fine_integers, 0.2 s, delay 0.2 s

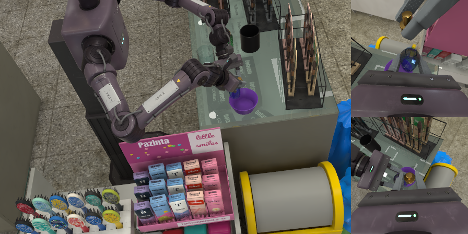R 586 -249 1264, 52 42 -74, 58 -81 -6, 28. L 566 -217 1189, 18 -75 -64, -97 -24 1, 44. Camera 547 -1291 2503, -13 58 -80, 99 -1 -17
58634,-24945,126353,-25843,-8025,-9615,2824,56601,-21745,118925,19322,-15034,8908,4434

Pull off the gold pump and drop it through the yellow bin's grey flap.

63768,-30203,120425,-28308,-6826,-7895,0,56636,-21788,118928,19318,-15038,8906,3444
